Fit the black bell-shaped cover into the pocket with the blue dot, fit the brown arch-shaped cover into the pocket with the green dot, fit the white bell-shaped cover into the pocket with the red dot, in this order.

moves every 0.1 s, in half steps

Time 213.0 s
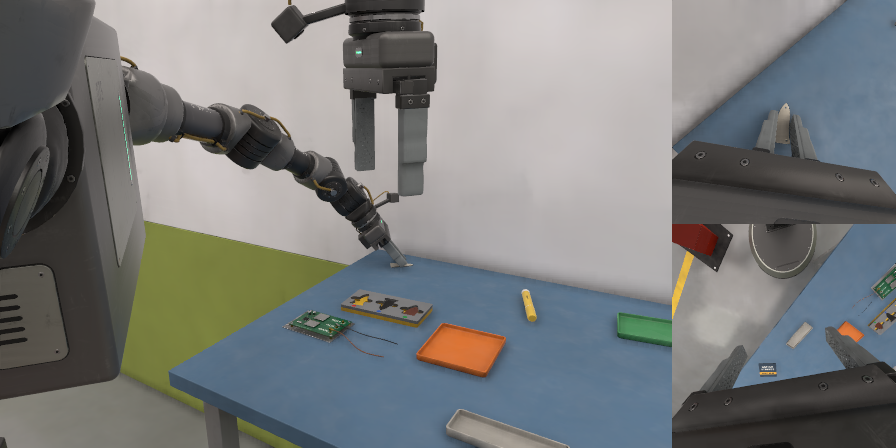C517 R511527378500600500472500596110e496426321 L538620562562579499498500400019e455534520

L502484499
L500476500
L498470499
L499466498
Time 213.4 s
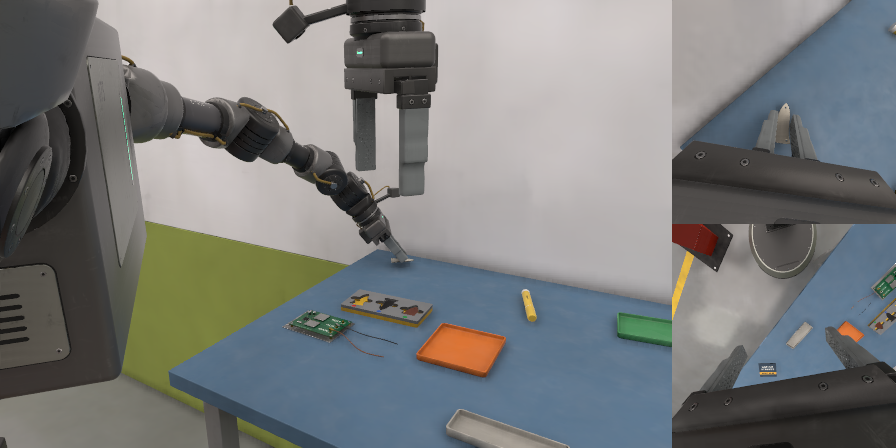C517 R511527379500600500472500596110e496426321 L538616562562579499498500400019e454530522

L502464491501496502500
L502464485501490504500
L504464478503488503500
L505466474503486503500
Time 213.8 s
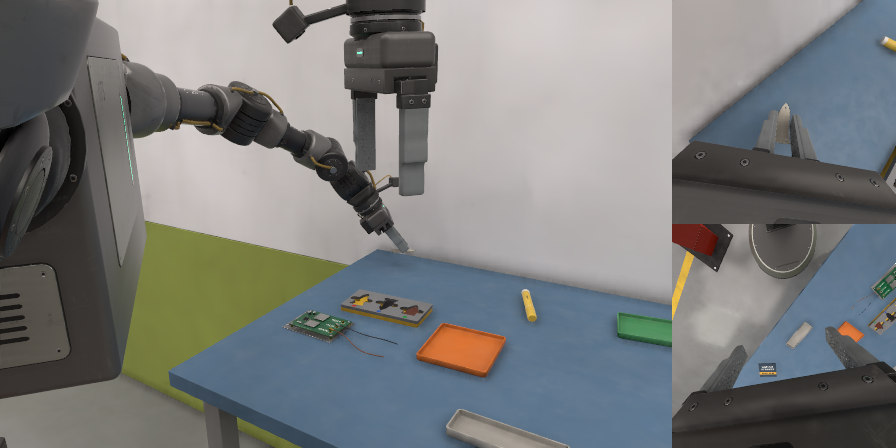C517 R512527379500600500472500596110e496426321 L538609559560580503503501400019e450522525

L507470465504482505500
L506474461504478507500
L507478457504476507500
L506480455506474507500
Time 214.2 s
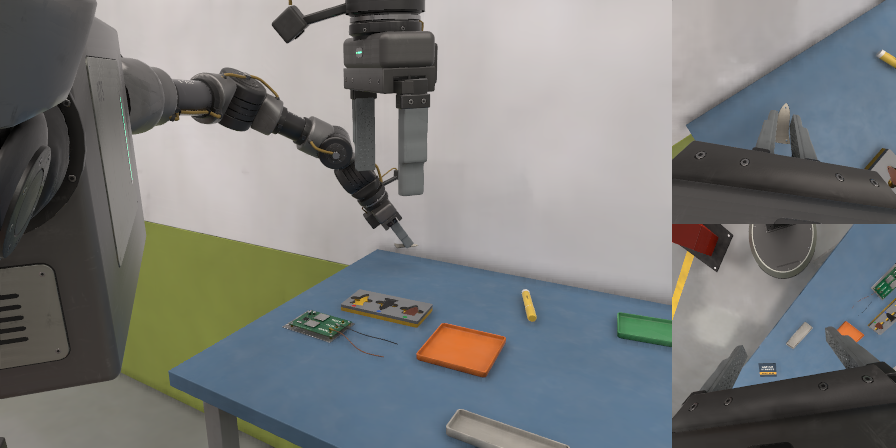C517 R511527379500600500472500596110e496426321 L540604552556582513517504402019e449515526

L505484449505472505500
L501488444505470505500
L496494441505470505500e528486488
L496496441505468503500e535488484
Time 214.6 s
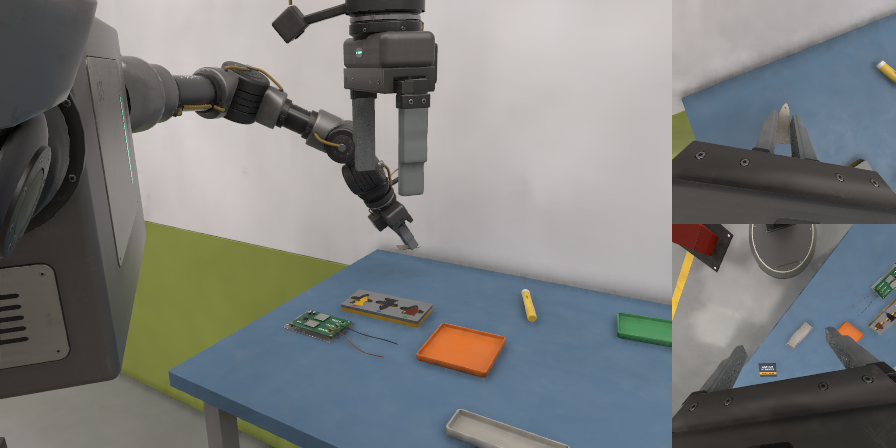C517 R511527379500600500472500596110e496426321 L540601541549583527537509407019e452512525

L488502441504468501500
L478510442502466501500
L470512442502466499500
L463514442503466497500
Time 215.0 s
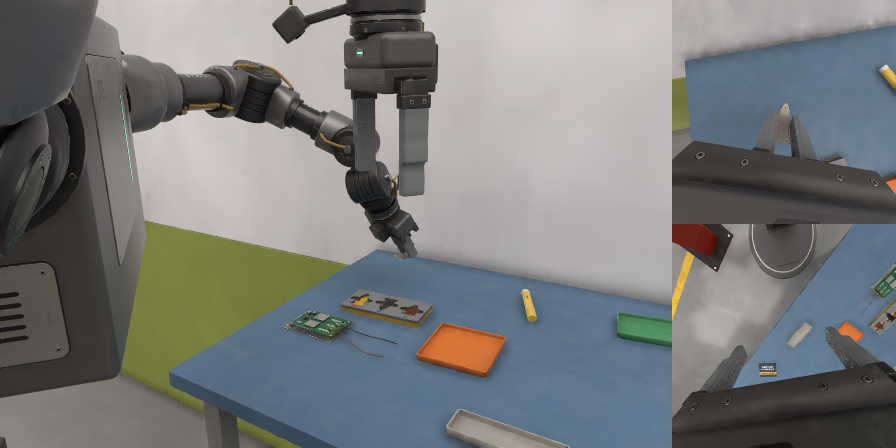C517 R512527379500600500472500596110e496426321 L536602529541582540557511419019e458512522

L456516444503468495500
L448518446500468494500
L443520449498470494500
L440520456498472492500e522516483
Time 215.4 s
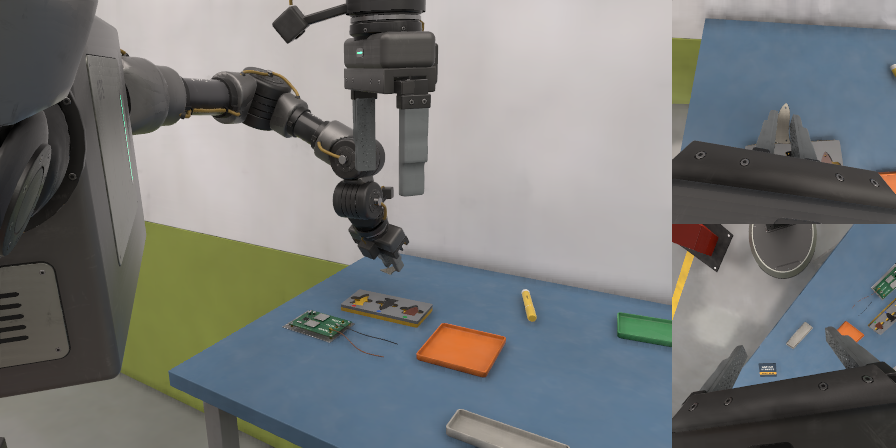C517 R512527378500600500472500596110e496426321 L526605518535580549574508433019e463516519

L441522460498474492500
L442522464496476493500
L450520470496482495500e518510489
L461520478496486495500e521498486
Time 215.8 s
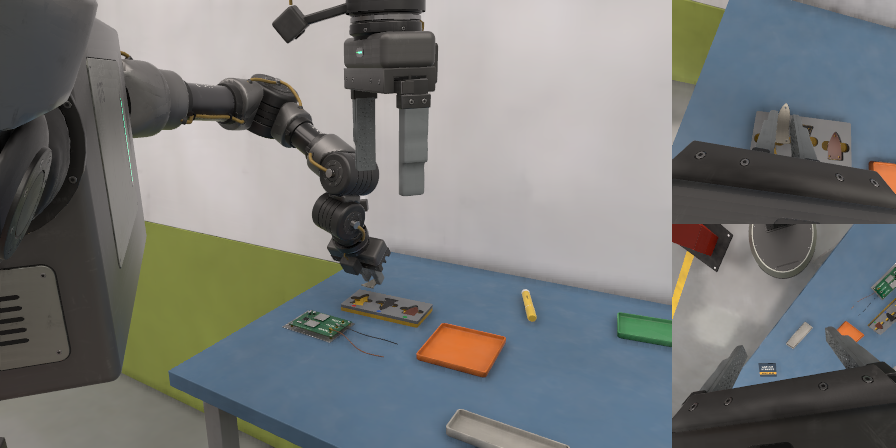C517 R512527379500600500472500596110e496426321 L515609511532579552584503445019e466519517

L471516485497490497500
L478512489499494498500
L486510494499496498500
L493508496
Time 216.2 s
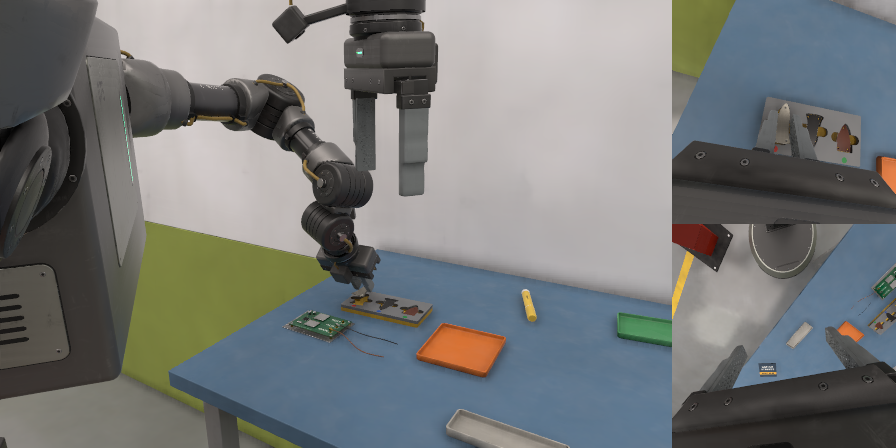C517 R512527378500600500472500596110e496426321 L511612508531579553586500449019e468520515

L496506499
hold
L500500500
hold
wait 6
